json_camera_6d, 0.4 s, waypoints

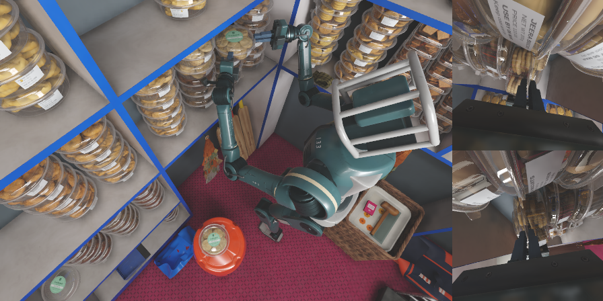R 128 -480 943, -99 15 -7, 1 44 90, 6. L 18 -381 896, 16 -88 45, -2 -46 -89, 6. Camera 1876, 0 -46 -89
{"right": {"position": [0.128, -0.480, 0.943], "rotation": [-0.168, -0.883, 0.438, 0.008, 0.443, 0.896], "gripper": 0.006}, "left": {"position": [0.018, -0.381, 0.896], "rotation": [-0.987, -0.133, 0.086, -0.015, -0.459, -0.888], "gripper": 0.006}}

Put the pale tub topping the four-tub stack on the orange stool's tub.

{"right": {"position": [0.156, -0.456, 0.842], "rotation": [-0.222, -0.878, 0.424, 0.000, 0.435, 0.901], "gripper": 0.000}, "left": {"position": [0.053, -0.357, 0.794], "rotation": [-0.993, -0.096, 0.062, -0.012, -0.449, -0.893], "gripper": 0.000}}
